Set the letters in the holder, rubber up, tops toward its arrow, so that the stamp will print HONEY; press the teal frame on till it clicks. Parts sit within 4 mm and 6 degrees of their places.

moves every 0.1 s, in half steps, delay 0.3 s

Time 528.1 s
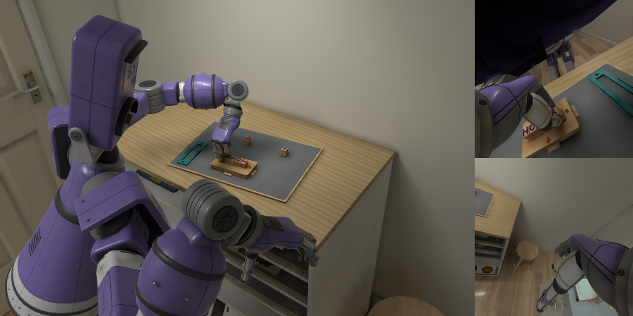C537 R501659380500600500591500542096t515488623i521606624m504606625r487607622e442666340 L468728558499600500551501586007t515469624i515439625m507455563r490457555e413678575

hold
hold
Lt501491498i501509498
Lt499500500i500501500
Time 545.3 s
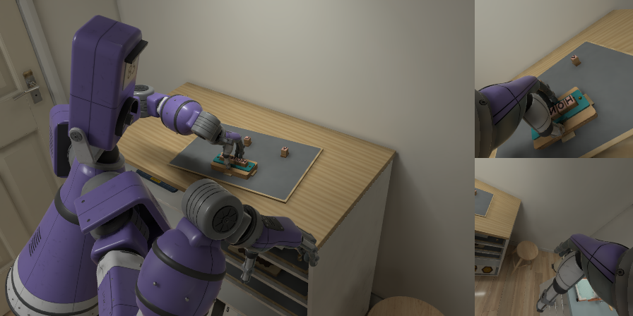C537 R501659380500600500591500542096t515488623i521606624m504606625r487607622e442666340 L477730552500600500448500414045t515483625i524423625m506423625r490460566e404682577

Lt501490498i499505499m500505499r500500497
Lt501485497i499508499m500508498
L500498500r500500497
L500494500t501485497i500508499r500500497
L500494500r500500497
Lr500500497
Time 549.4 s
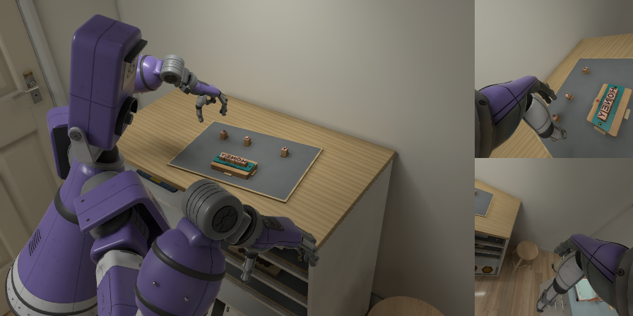C537 R501659380500600500591500542096t515488623i521606624m504606625r487607622e442666340 L461700578500600500412500452065t515493625i524413626m507413625r490460566e366667580

hold
hold
hold
hold
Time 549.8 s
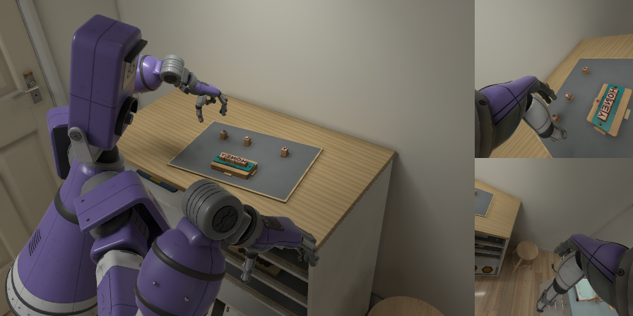C537 R501659380500600500591500542096t515488623i521606624m504606625r487607622e442666340 L461700578500600500413500451065t515493625i524413626m507413625r490460566e366667580

hold
hold
hold
hold
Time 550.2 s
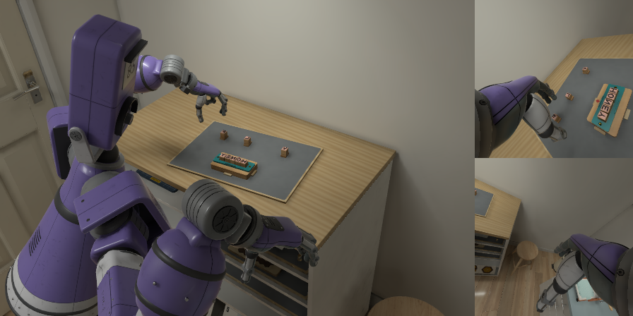C537 R501659380500600500591500542096t515488623i521606624m504606625r487607622e442666340 L461700578500600500413500451065t515493625i524413626m507413625r490460566e366667580

done
